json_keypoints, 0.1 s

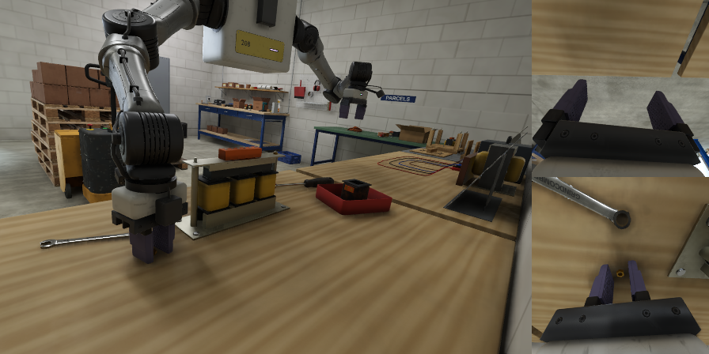R 566 -491 12, 0 0 -100, -40 92 0, 26. L 249 373 228, 0 0 -100, 0 -100 0, 94. Base. Camera 962 -583 252, -77 58 -27, 58 81 10
{"right": {"points": [566.0, -491.0, 132.0, 575.1, -511.9, 12.0, 556.8, -470.0, 12.0]}, "left": {"points": [249.6, 373.4, 347.7, 249.5, 316.4, 227.8, 249.5, 430.4, 227.7]}, "base": [0.0, 0.0, 0.000]}

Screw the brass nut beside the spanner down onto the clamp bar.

{"right": {"points": [565.6, -490.9, 131.3, 569.8, -500.2, 11.3, 561.8, -481.9, 11.2]}, "left": {"points": [249.5, 373.5, 347.8, 249.4, 316.4, 227.8, 249.4, 430.4, 227.8]}, "base": [0.1, 0.0, 0.000]}
